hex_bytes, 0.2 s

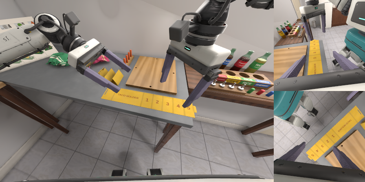R 135 242 227, -4 100 0, -41 -1 91, 119. L -56 226 278, 79 57 -20, -24 -1 -97, 116. Base. Head -1 47. Camera 399, 0 74 68, 100 0 0

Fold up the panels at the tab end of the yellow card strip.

68F7718957F480DAB51808C3767A3F81B7F880B1DE800800800800800
